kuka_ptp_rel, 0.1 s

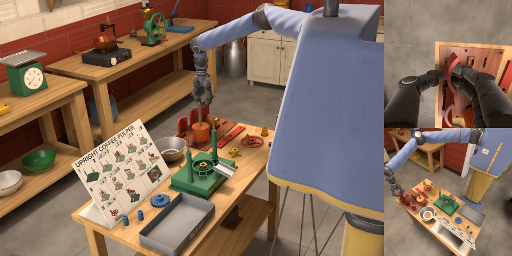R joints 89 49 -122 54 -61 17 -77, 871 -702 106, 2 0 -100, -100 5 -2, 11, tips 0 -18 176, 15 16 178, -15 16 177. Torso joints 800. Base. Camera -177 1094 1057, 47 -75 -47, -86 -50 -6

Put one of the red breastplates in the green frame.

PTP_REL {A1 0.12, A2 0.07, A3 0.01, A4 0.15, A5 -0.09, A6 -0.06, A7 0.03}
GRIP(0.1)
